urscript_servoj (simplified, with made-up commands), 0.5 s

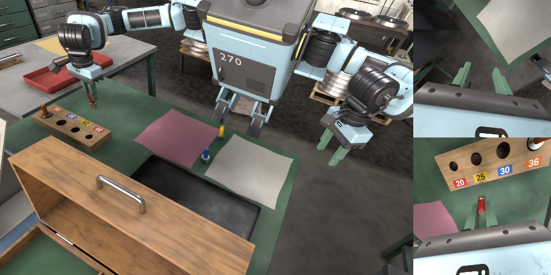R joints 94 62 -57 98 80 -100 32, 511 -401 129, 0 1 -100, 0 -100 -1, 15. L joints 118 79 -77 124 96 -99 -6, 398 378 197, 1 -1 -100, -79 -62 0, 50. Torso joints 360. Base. Camera 971 252 634, -68 -28 -68, -47 87 11
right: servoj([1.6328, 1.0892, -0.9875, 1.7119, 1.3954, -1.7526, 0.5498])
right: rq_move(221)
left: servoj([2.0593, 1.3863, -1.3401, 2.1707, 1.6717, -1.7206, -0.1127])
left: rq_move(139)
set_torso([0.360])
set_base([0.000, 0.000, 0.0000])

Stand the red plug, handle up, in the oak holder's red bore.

right: servoj([1.7492, 0.7898, -1.0660, 1.3820, 1.2874, -1.7529, 0.5080])
right: rq_move(252)
left: servoj([2.0614, 1.3868, -1.3382, 2.1732, 1.6741, -1.7221, -0.1106])
set_base([0.000, 0.000, 0.0001])
